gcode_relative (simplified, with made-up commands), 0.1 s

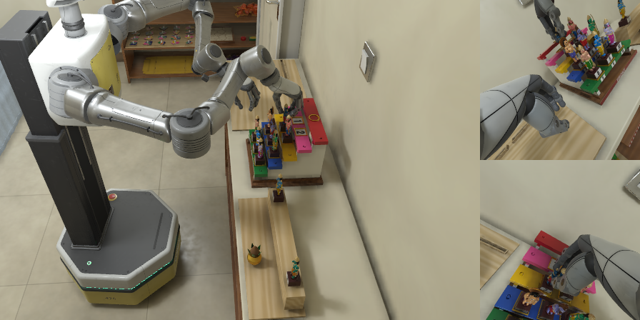R 730 -43 210, 0 6 -100, 100 1 0, 15, tips 16 33 134, 25 64 136, 6 65 135, -11 58 131. L 589 124 101, 20 -7 -98, -93 31 -21, 27, tips 15 -29 134, 25 -72 135, 6 -73 135, -11 -73 131. Base. Camera 605 -1189 1045, -2 73 -68, 100 4 1

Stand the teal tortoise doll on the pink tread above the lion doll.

T1 G91 G1 X0.1 Y-0.1 Z7.9 A0.0 B0.0 C0.0 S29.8
T1 M100 (ring) 0.0 -1.8 -0.1
T2 G91 G1 X0.0 Y0.0 Z0.0 A0.0 B0.0 C0.0 S27.2
